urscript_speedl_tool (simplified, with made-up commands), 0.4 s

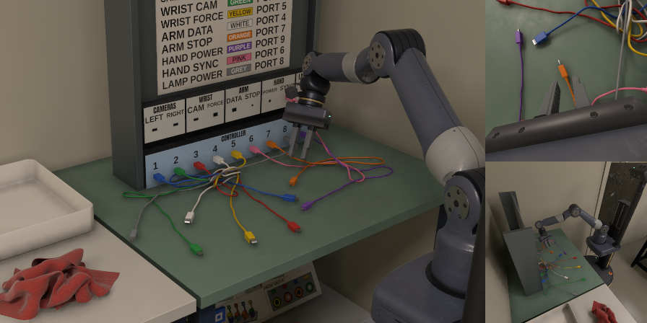R 156 726 1698, -22 88 -41, -88 0 47, 24. Base. Camera 795, 1 40 91, 100 -2 0

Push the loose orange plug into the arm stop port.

speedl(in_tool([0.003, -0.008, 0.042, 0.16, 0.01, -0.29]), a=5)
rq_move(200)
set_base([0.000, 0.000, 0.000])
